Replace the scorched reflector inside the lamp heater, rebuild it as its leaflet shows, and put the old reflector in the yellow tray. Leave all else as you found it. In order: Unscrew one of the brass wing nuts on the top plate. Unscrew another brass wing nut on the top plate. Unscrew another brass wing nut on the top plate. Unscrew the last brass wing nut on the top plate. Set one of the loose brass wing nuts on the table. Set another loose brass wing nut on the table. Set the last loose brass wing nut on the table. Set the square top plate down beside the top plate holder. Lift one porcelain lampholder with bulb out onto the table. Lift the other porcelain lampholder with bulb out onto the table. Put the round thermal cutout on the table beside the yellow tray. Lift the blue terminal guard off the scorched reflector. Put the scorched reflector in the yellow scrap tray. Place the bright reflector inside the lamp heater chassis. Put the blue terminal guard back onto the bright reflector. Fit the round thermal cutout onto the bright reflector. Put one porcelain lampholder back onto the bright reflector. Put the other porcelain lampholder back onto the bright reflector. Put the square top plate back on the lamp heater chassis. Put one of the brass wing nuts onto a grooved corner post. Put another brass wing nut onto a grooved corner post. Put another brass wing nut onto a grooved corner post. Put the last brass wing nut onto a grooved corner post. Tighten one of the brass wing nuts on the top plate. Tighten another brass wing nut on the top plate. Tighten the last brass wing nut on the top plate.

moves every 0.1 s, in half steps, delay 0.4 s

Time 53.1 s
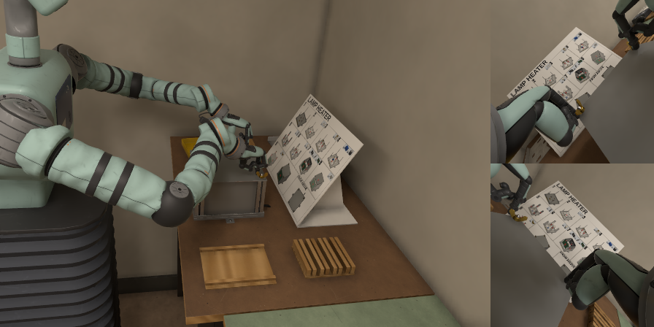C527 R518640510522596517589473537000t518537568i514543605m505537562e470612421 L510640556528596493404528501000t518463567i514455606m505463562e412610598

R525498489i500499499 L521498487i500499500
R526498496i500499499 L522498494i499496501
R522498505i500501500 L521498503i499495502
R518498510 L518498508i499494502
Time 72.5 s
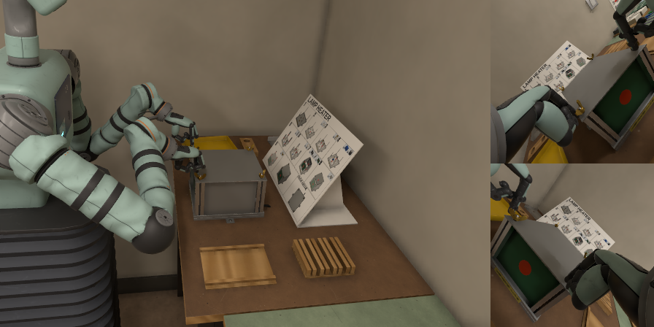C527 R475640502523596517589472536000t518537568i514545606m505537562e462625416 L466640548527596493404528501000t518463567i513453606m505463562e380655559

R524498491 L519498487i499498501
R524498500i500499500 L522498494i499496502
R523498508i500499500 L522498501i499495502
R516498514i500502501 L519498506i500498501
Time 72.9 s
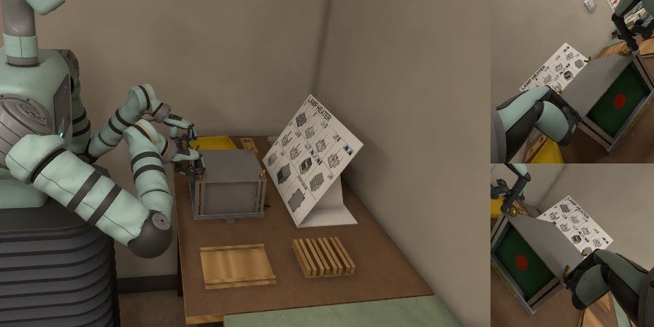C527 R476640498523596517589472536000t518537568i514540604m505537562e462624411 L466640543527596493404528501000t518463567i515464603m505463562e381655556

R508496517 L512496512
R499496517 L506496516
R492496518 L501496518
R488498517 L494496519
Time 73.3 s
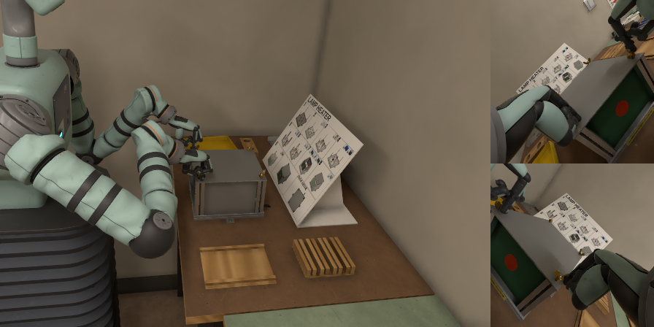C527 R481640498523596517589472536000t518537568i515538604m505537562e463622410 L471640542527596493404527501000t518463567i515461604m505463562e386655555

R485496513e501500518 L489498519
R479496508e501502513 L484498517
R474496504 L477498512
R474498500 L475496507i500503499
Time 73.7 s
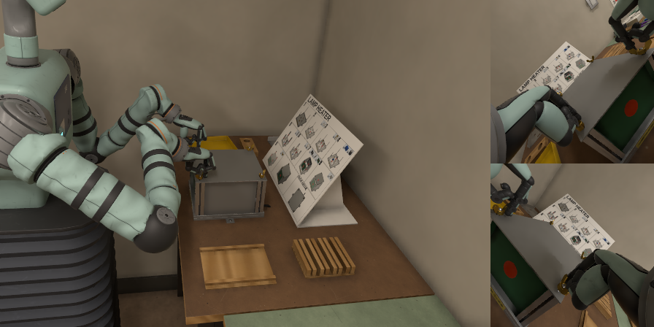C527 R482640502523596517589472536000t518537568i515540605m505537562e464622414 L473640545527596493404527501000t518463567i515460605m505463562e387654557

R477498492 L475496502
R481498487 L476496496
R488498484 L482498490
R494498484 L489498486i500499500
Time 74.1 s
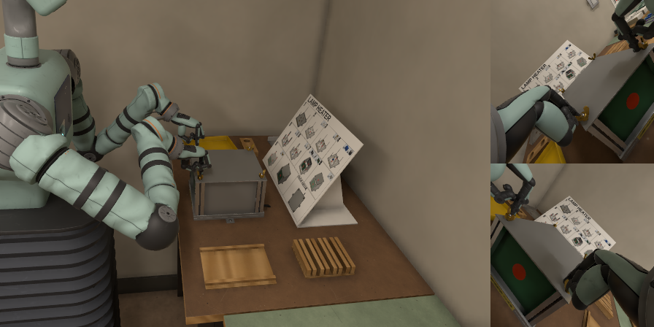C527 R478640504523596517589472536000t518537568i515540605m505537562e463623417 L471640548527596493404527501000t518463567i514457606m505463562e384654560

R498498486 L493498486
R499498487 L495498487i500499500
R500496489 L497496488
R502496490 L498496490i500499500
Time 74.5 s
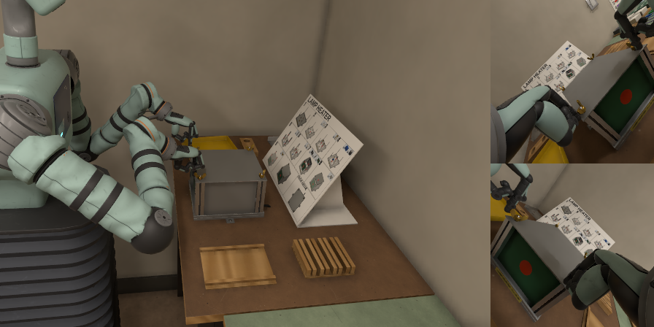C527 R474640502523596517589472536000t518537568i515540605m505537562e462625416 L466640548528596493404528501000t518463567i515460604m505463562e380655559

R501498492 L500496491i500499500
R501496494 L498496495i500499500
R497490497 L496492498i499497501
R496476500499500502500 L496476500
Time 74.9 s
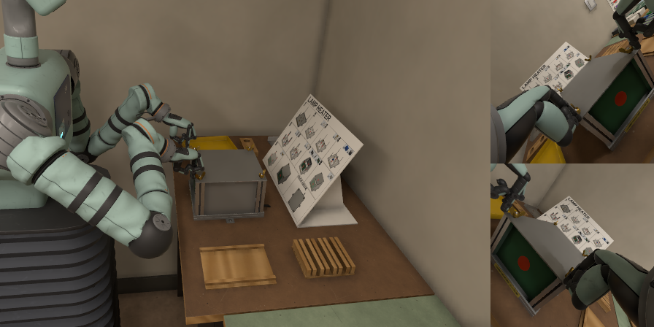C527 R475640499523596517589472536000t518537568i515540605m505537562e462626413 L465640545527596493404527501000t518463567i515462604m505463562e380655558

R497456503497502503500e508490526 L501458503500504504500e548486525
R504456506493508510500e508492541 L506458501503508512500i500499500e569474546
R511472509490514518500e501500553 L512470499506512520500i500499500
R515484511488518523500e498502558 L516484498509516524500
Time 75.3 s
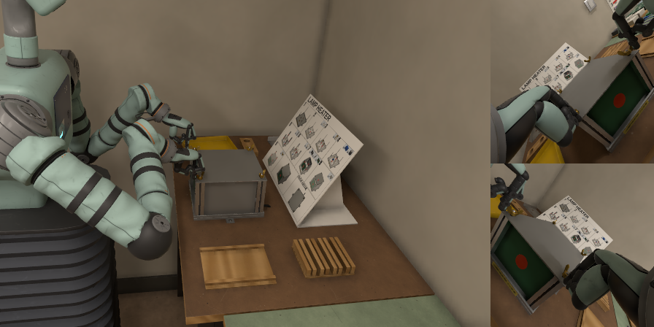C527 R475638498523596517589472536000t518537568i515540605m505537562e462625413 L465638544527596493404527501000t518463567i515462604m505463562e382655558

R513490510487518525500e508486552 L517488496510516526500i500499501
R509492508489516521500e522462534 L514490498509514524500i500499500
R510492507490514518500e533442519 L512492497508514521500
R505492502493510512500e529446508 L508494497504510515500i499498501
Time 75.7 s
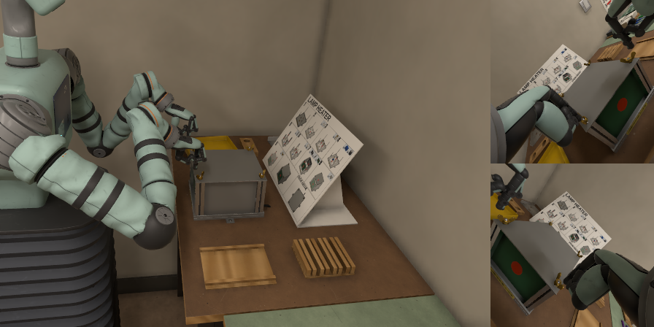C527 R476632499516598512593481532000t518537568i515540605m505537562e463624420 L466632544519598494402519507000t518463567i515462604m505463562e393650565

R500494500495506507500e517466501 L503494499501504507500i500500501
R499496497
L497496497i500500501
hold
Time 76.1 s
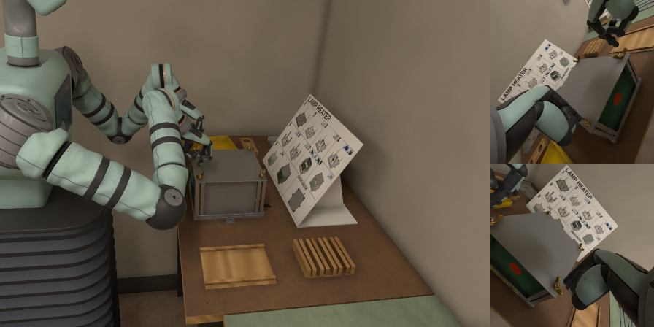C527 R478631501500600501598500521000t518537568i515540605m505537562e467617428 L470631544500600500402500519000t518463567i515462604m505463562e405641575

hold
hold
Lt500500503i499497502m500500501
Lt499501515i499484504m499499511
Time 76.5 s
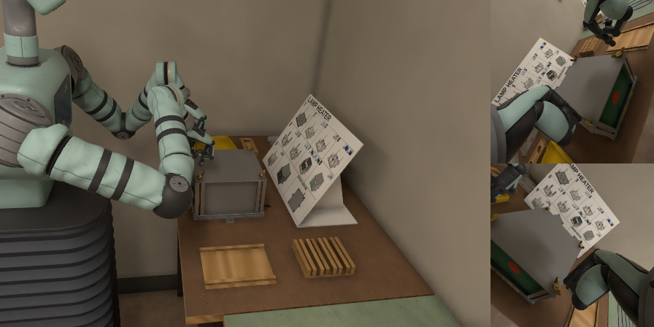C527 R479630501497600499598503518000t518537568i515540605m505537562e469612429 L470630545497600500402497521000t518463567i515461604m505463562e407639576

R496496498 Lt497516532i501468503m499486531
Lt496540534i505459500m499466540
Lt496545522i504466497m501454531
Lt498531507i504481497m501460514
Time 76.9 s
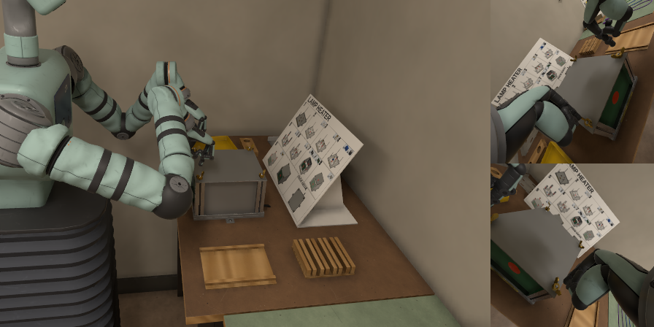C527 R479630501497600499598503518000t518537568i515540605m505537562e469612429 L470630545497600500402497521000t518463569i514457605m505463563e407639576

Lt499516498i503490497m501476502
Lt500506498m501489499
Lm500495499
hold
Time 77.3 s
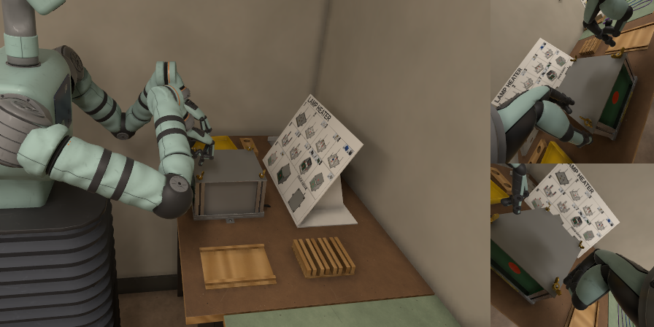C527 R479630501497600499598503518000t518537568i515540605m505537562e469612429 L470630545497600500402497521065t513500606i517417606m505428605e407639576

Rt500500502i499503501m500500501 Lm500499500
Rt499498516i499516503m500501511
Rt497482533i501530503m499513530
Rt496462534i504541500m499539540
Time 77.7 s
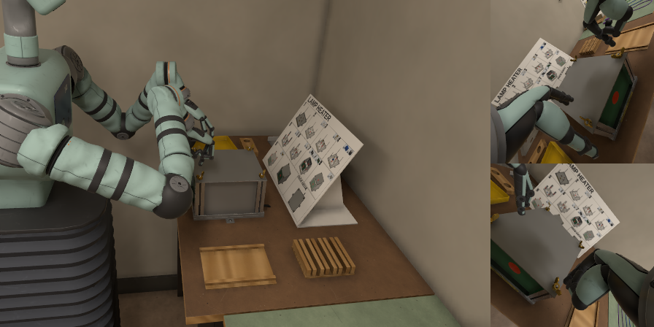C527 R479630501497600499598503518000t518537568i515540605m505537562e469612429 L470630545497600500402497521081t513509603i520414605m505411605e407639576

Rt496458522i504536497m501551531
Rt498466506i505525496m501537514
Rt499482498m501522501
hold
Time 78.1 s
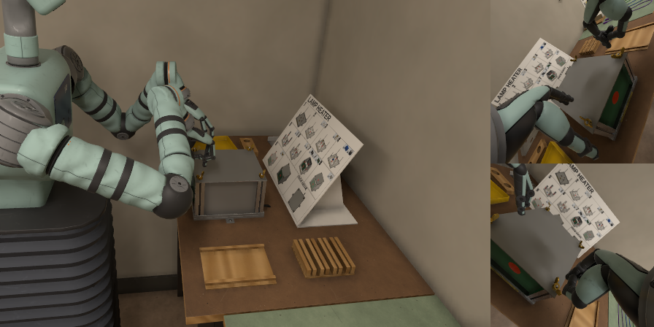C527 R479630501497600499598503518005t516531591i514558608m504541583e469612429 L470630545497600500402497521081t513510603i520414605m505410605e407639576

hold
hold
hold
hold
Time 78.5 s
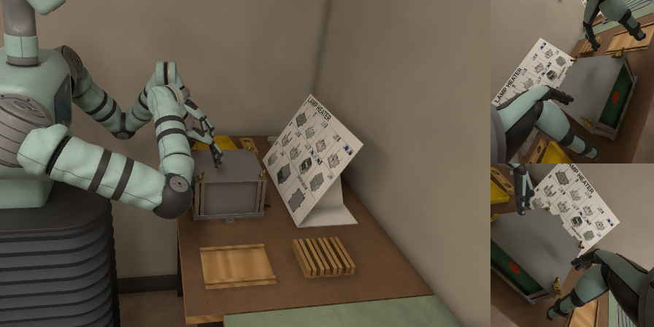C527 R479630501497600499598503518080t513490604i520588605m505588605e469612429 L470630545497600500402497521081t513510603i520414605m505410605e407639576

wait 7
R499498497501506498500t500503501i500497501m500496501e507486499 L499498497500514500500t500492501i500502500m500503500
R499500497501512498500t500508501i500491500m500491500e513472499 L499498497500526500500t500487501i500507500m500508500
R497502497500514500500t500511501i500488500m500487500 L498498499500530500500t499484501i500510500m500512500
R496502498502514501500t500512501i500490500m500488500e511474500 L498498499500534500500t499486500m500512500
R498502499502510501500t500511500i500490500m500488500 L499498497501536498500t500487500i500508499m500512500
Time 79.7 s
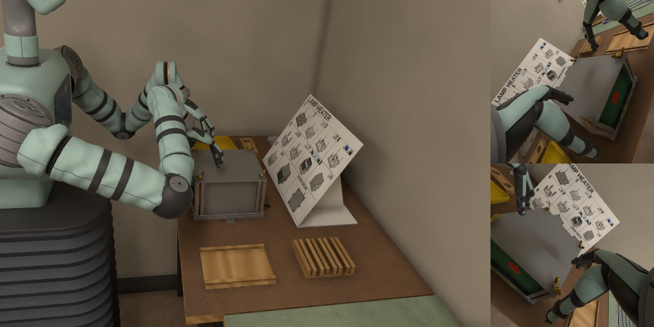C527 R479630501497600499598503518080t513489603i520588605m505589605e469612429 L470630544497600500403497522081t513510603i520414605m505410605e407639576

R499504497500506500500t500511500i500488500m500488500e506480501 L499498497501534498500t500486500i500510500m500512500e508502492
R497506497500504500500t500511500i500489500m500488500e507482499 L499498497500534500500t500493500i500511500m500512500
R496504498500504500500t500511500i500490500m500489500e504488500 L499500497500536500500t500495500i500512500m500512500
R496506498t500510500i500495500m500495500e503494499 L499500497500534500500t500497500i500505500m500505500
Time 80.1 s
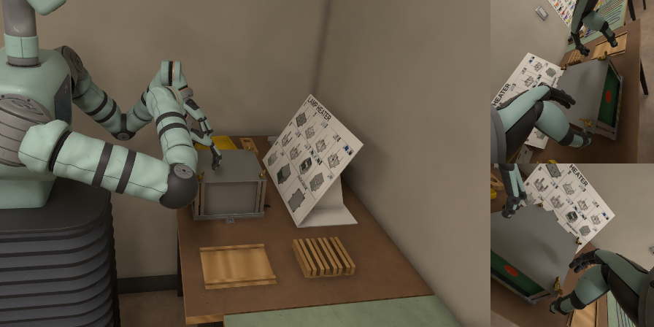C527 R479631501498600500600502508061t513501605i520575605m505576605e472606429 L470631545497600501411497546057t513493604i520424606m505423605e407640575

R499508497t500500499i500499500m500499500e502496496 L499500497500532500500i500505500m500505500
R499506497t500504499i500496499m500497499e502496496 L498504499500526500500t500497500i500502500m500501500
R499506497t500502500i500498500m501498500e502496496 L498506499500518500500t500499500m500502500e500496504
R496510498t500504500i500497500m500498500 L497510497t500498500i500502500m500502500
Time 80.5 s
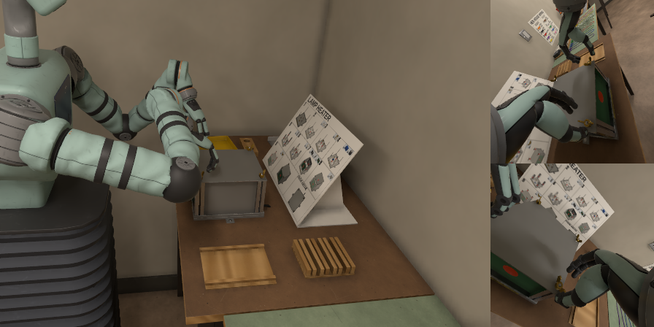C527 R479634501498600500600502504033t513515605i520562606m505561605e473602429 L470631544498600502429497570032t513483604i520438606m505438605e409639575

R496510498t499500500i501500500 L497512497t500501500i500501500m500501500e493504501
R496510498t500501500 L498514499502500501500t500501500
R499512497i500501500 L498516499t500501500
R499510497 L499518497
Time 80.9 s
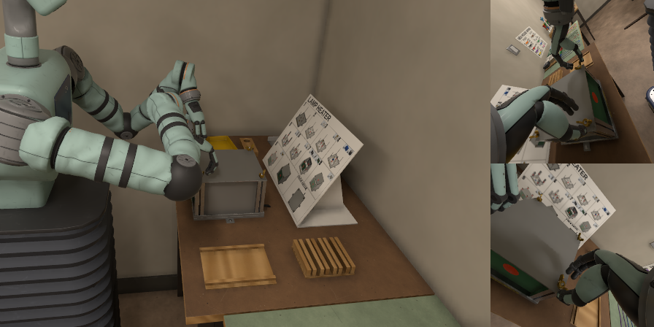C527 R479636501498600500600502504029t513518604i520559605m505559605e474601428 L471633545498600502439497579028t513481604i520440606m505440605e409639576

L499520497
R496500498 L499512497
R496500498 L498502499
hold
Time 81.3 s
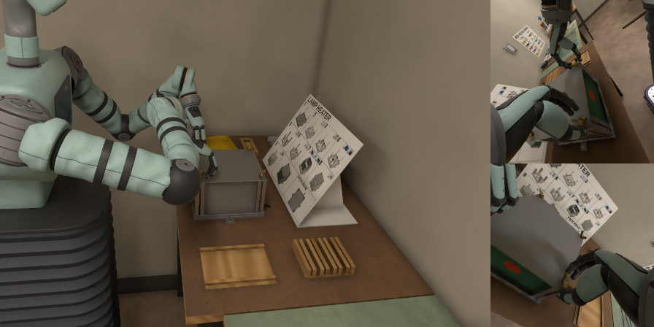C527 R479639501498600500600502504028t513519604i520559605m505559605e473603428 L470637545498600503440497580028t513481604i520441606m505441605e407640575

hold
R499496497t500502500i500497500m500498500 Lt500497500i500503500m500503500
Rt500505500i500495500m500495500 Lt500495500i500506500m500505500
Ri500495500 Lt500495500m500505500
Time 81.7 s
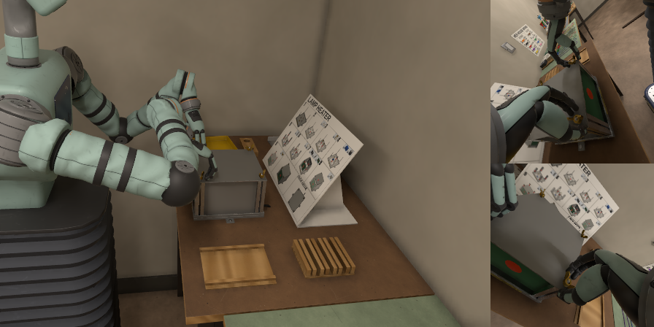C527 R479640501498600500600502504027t513519604i520560605m505559605e473604428 L470640545498600503439497580028t513481604i520441606m505441605e406642573

Rt500504500i500495500m500495500 Lt500495500i500506500m500505500
Rt500504500i500495500m500495500 Lt500496500i500506500m500505500
Ri500495500m500495500 Lt500496500i500506500m500505500
Rt500504500i500495500m500495500 Lt500496500i500506500m500505500
Rt500504500i500494500m500495500 L497498497t500496500i500506500m500505500
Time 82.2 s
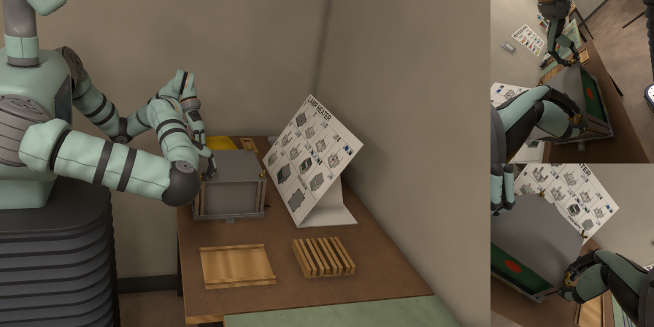C527 R479640501498600500600502504019t513523604i520555605m505555605e473604428 L471640545498600503439497580019t513477604i520446606m505445605e406642573

Rt499504500i500494500m500495500 Lt500495500i500503500m500500499
Rt500501499i500498499m500499499 Lt500496499i500503499m500502499
Rt500505498i499497498m500498498 Lt501492497i499504498m500504498
Rt501509497i499496498m500496498 Lt501489496i499505497m500506497
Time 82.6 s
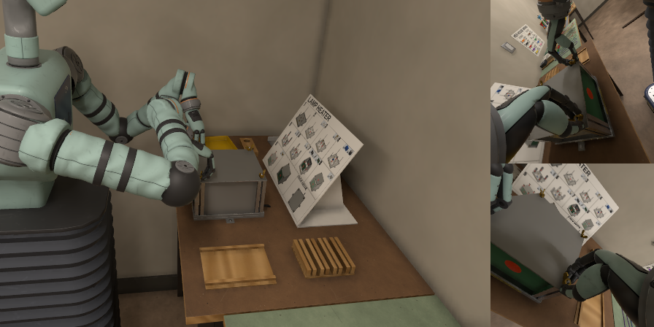C527 R479640501498600500600502504010t513527604i520550606m505550605e473604428 L471640545498600503439497580009t513473605i520452606m505450606e406642573

Rt501511497i499495498m500495498
Rm500495498
Ri498494498 Lm499505498
hold
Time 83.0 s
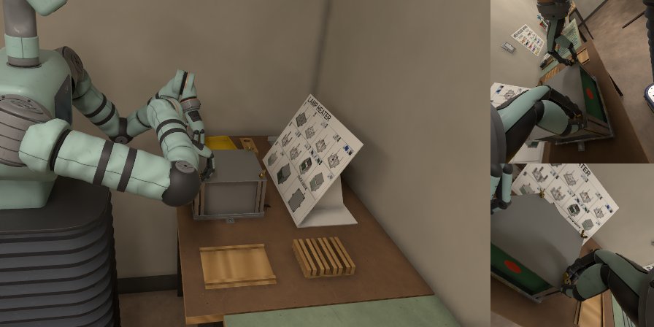C527 R479640501498600500600502504008t513528604i520548605m505549605e473604428 L470640544498600503439497580007t513472604i520454606m505451605e406642573

Rt502509497
R498498499500496500500 L499496497500498500500
R498498499500484500500 L499496497500484500500
R497496497500472500500 L498496499501470498500e492512483
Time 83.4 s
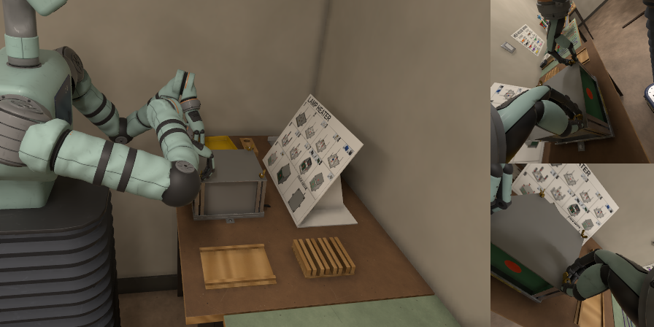C527 R479640501498600500600502504006t513529604i520548605m505548605e473604428 L470640544498600503439497580006t513471604i520454605m505451605e406642573

R497496497500464500500 L498496499501464498500
R496496498500462500500 L497496497500464500500
R498496499502464501500t501508498 L499496497500464500500e493510486
R498494499502468501500t501509497 L498494499500466500500
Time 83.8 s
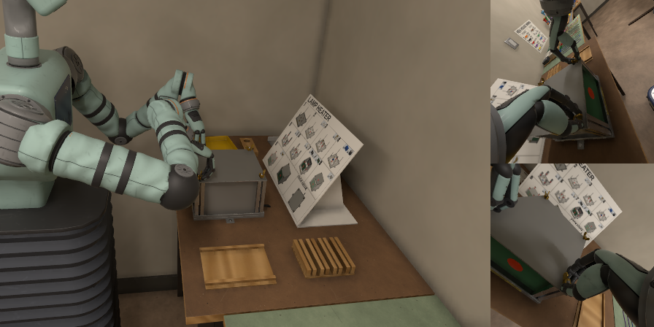C527 R479640501497600500599503513006t513529604i520548605m505548605e472605427 L471640544498600502433497574006t513471604i520454605m505451605e405643573

R498486499500480500500t501508498i499495498 L496486498500480500500
R496480498m500496498 L498480499
R498474499t501506498 L498474499e516486514
R498472499m500497499 L498470499500500500500e518484514
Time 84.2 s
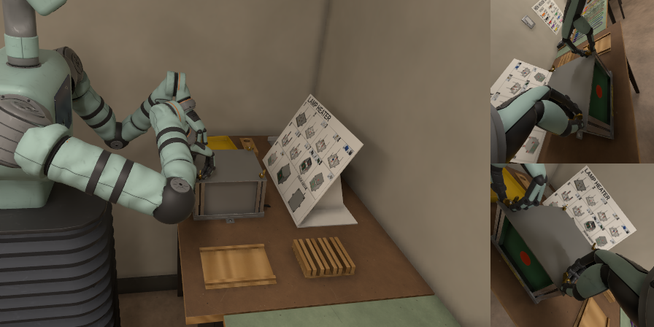C527 R479639501497600499592503539007t513529604i520548605m505548605e471610421 L471640544497600501415497553006t513471604i520454605m505451605e403645569

R497480497t501507498i500496499 L498478499
R497490497
R498494499
hold
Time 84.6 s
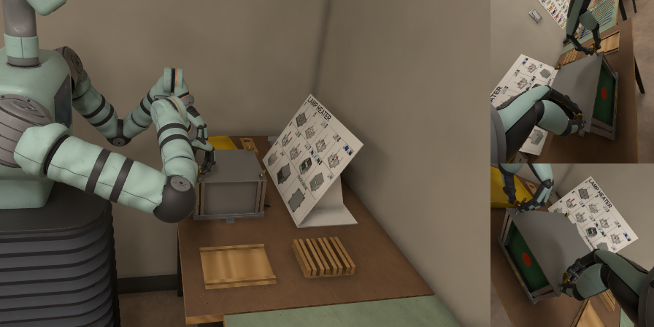C527 R479635501497600499589503545007t513528604i520548605m505548605e472608419 L471635544497600501412497548006t513471604i520454605m505451605e404643572

L498496499
hold
R504498495 L504496502
R532498486500496500500 L526496520500492500500
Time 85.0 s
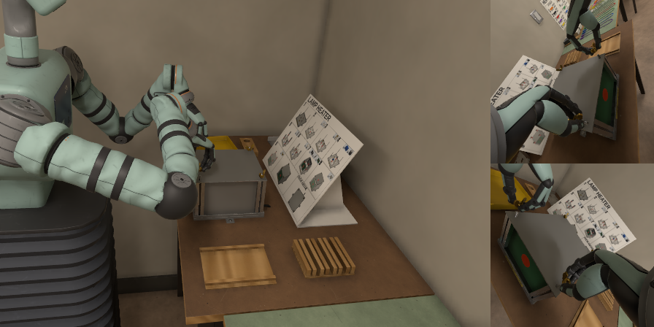C527 R479634501497600499590503544007t513529604i521548606m505548605e472606420 L470634544497600501412497548006t513471604i520454605m505451605e406642573

R566498474500494500500 L553498543500484500500
R586500468500494500500 L570500555501480498500e537492479
R593500467501494498500t501508498i499495498m500496498 L576498560501480498500e544488475
R596498466501492498500t501509497 L577498562503478499500e547480483
R594500465501492498500t501510497i498494498m500495498 L577500564503478499500e544476489
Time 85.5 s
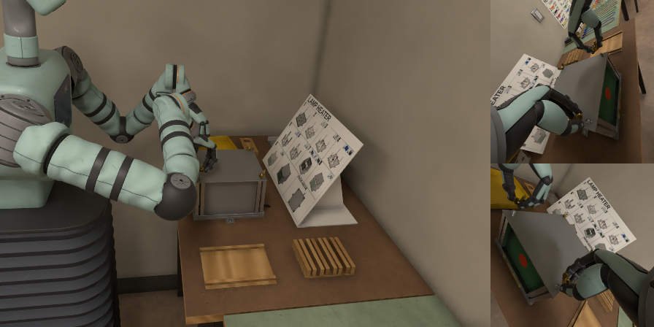C527 R482634500497600498589503545007t513529604i521548606m505548605e472606418 L473634547497600501411497546006t513471604i520454605m505451605e407641573

R587516466501494498500 L571516562501480498500
R576536472501494498500 L560534553502482496500
R547564483 L536562531503488497500
R516588494 L513588510
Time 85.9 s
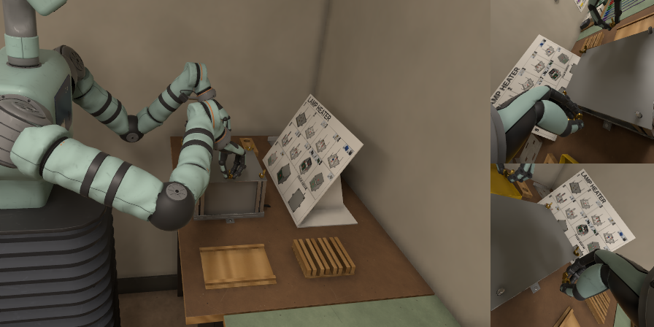C527 R502634494497600498586504550006t513529604i521548605m506548605e472606411 L490634560496600500405496532006t513471604i520454605m505451605e416638570

R499598497 L501598503502498496500
R496598500 L497598501
R496588500 L496588498
R496572500 L497572497
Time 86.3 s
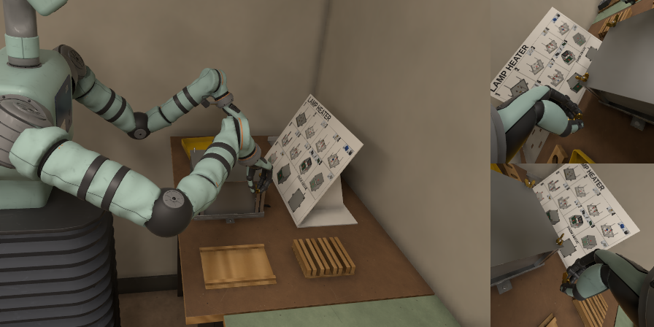C527 R519643488497600498584504554006t513529604i520548606m506548605e470610409 L503643571496600500402496520006t513471604i520454605m505451605e420635569

R496550500 L498550499
R496532500t501508497i499495498m499497498 L498530499
R498512499t501506498i499496498 L496512498
L496502498
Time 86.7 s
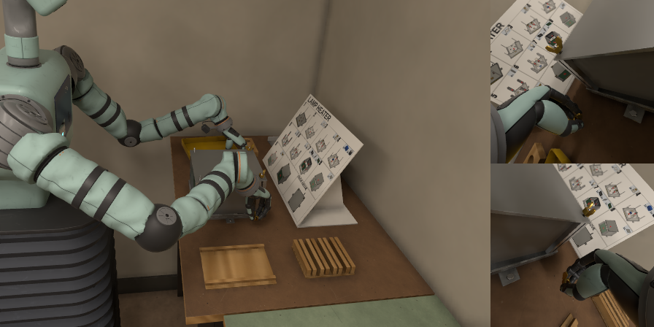C527 R519664488497600498584503554006t513529604i520548606m506547605e465619411 L503664572497600500402497519006t513471604i520454605m505451605e414641566

Rt501508498
Rt501509497i499495498
Rt501508498i499496499m500498499 Lt501493498m500504499
R498498499t500502500i500499500m500499500 L498498499t500498500i500501500m500501500
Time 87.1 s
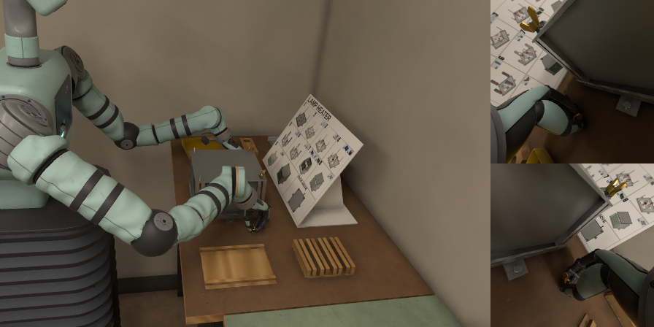C527 R519672488498600498584503554006t513528604i520548605m505547605e463623412 L503672572497600501402497519006t513471604i520454605m505451605e412643565

R498496499t500499500i500501500m500501500 L498496499t500501500i500499500m500499500
Rt500499500i500502500 Lt500501500i500498500m500498500
R498496499t500498500i500503500m500502500 Lt500501500i500497500m500497500
R498494499t500498500i500503500m500503500 L498494499t500502500i500497500m500497500
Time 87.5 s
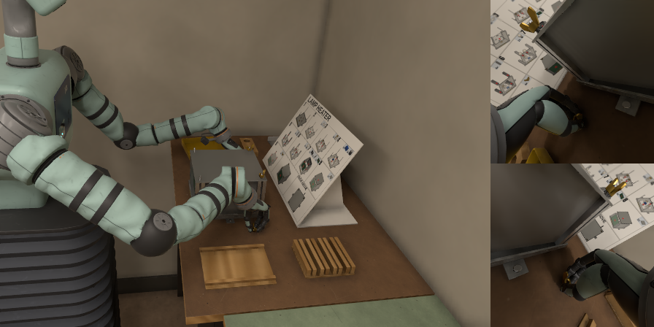C527 R519672488498600498584503554006t514529604i520548605m505547604e463623412 L503672572498600501402497519006t513471604i520454605m505451605e412643565

R498490499t500494500i500507500m500508500 L498492499t500506500i500492500m500494500
R498476499t500491500i500511500m500512500 L499486497t500510500i500487500m500490500
R496460498 L499478497t500508500
R496432498 L498464499e512494497
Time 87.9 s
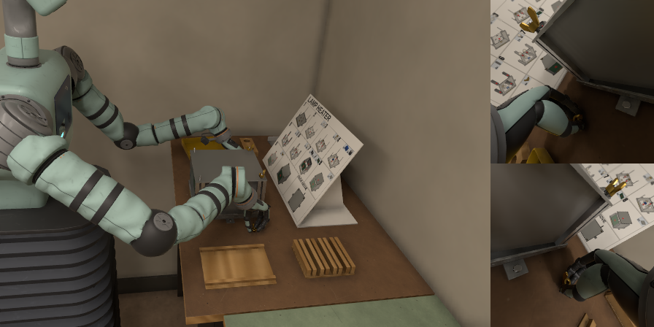C527 R519672488498600498584503554011t513526605i520550605m505549605e463623412 L503672572497600501402497519010t513473605i520452605m505449605e412643565

R498408499 L498448499m501498500
R499396497 L496428498
R498392499 L498412499
R499392502500502500500 L498406499
